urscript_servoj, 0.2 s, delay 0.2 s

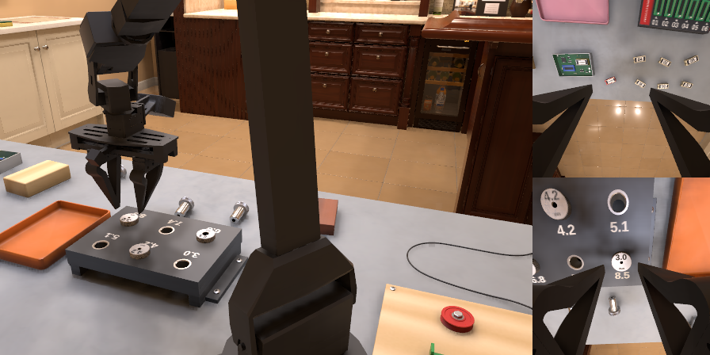R joints 56 10 108 0 62 55, 269 -159 71, 0 0 -100, -1 100 0, 38. L joints -1 -5 93 1 92 -1, 397 470 238, 1 -2 -100, 1 100 -2, 66. Camera -205 -539 370, 86 31 -41, 34 -94 1
servoj([0.9769, 0.1672, 1.8847, 0.0055, 1.0875, 0.9677]) # right
rq_move(108) # right
servoj([-0.0096, -0.0806, 1.6175, 0.0160, 1.5973, -0.0190]) # left
rq_move(0) # left

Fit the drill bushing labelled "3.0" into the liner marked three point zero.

servoj([0.9783, 0.1688, 1.8944, 0.0027, 1.0786, 0.9714]) # right
